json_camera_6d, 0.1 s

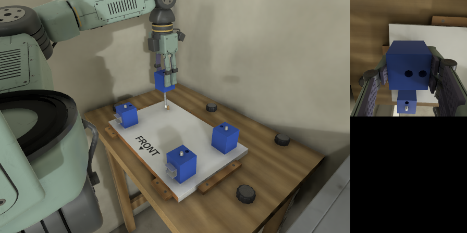R -36 -133 715, 2 84 55, 65 41 -64, 50. Base. Camera 410, -2 -84 -54
{"arm": {"position": [-0.036, -0.133, 0.715], "rotation": [0.763, -0.364, 0.535, 0.647, 0.409, -0.644], "gripper": 0.050}, "base": [0.000, 0.000, 0.000]}

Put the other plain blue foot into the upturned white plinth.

{"arm": {"position": [-0.037, -0.130, 0.714], "rotation": [0.789, -0.344, 0.509, 0.614, 0.415, -0.672], "gripper": 0.040}, "base": [0.000, 0.000, 0.000]}
